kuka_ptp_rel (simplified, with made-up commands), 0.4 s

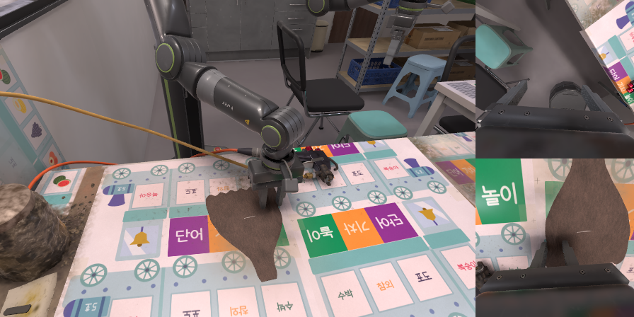R joints 30 20 52 19 -83 36, 566 -370 774, 0 0 -100, -66 -75 0, 30. L joints 47 10 65 12 -111 7, 641 235 967, 0 0 -100, 0 -100 0, 110. Torso joints 812. Camera 731 -743 1251, -44 62 -65, 81 59 1

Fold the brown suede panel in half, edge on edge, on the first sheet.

R: PTP_REL {A1 -0.81, A2 0.29, A3 1.22, A4 0.50, A5 0.12, A6 -0.05}
R: GRIP(19.5)
